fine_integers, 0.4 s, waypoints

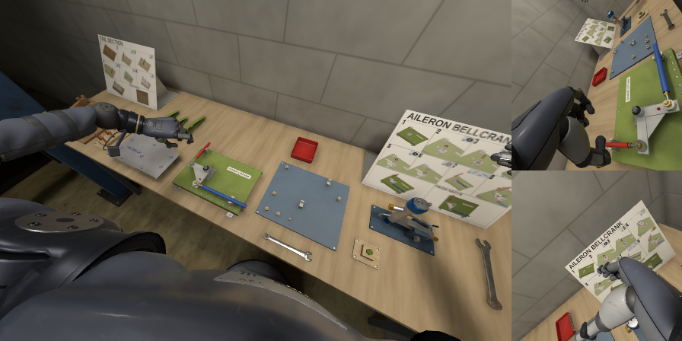R 462 -384 359, 58 69 -43, 63 -72 -29, 96, tips 15 -12 123, 21 106 124, 4 106 125, -13 107 122, -28 104 102. L 453 394 151, 33 -19 -93, -27 92 -28, 25, tips 17 -19 107, 16 -74 108, 6 -43 74, -10 -41 66, -21 -39 59. Base. Head 17 56. Camera 118 21 613, 54 16 -83, 29 -96 0
46163,-38368,35877,-21627,-5983,-11675,9600,1494,-1204,12306,2111,10564,12424,395,10633,12532,-1255,10668,12163,-2815,10436,10223,45298,39431,15136,-4608,27812,-3509,2466,1674,-1907,10681,1629,-7416,10808,603,-4330,7397,-972,-4065,6642,-2104,-3912,5936,0,0,0,2930,9719

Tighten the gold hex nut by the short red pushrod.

46169,-38388,35866,-21632,-5980,-11673,9600,1492,-1200,12307,2112,10562,12425,393,10631,12533,-1256,10666,12164,-2816,10434,10224,43308,39855,16624,-6606,26293,-3825,2437,1666,-1935,10701,1616,-7418,10802,576,-4346,7395,-976,-4067,6658,-2165,-3948,5916,22,2,-1,2935,9715
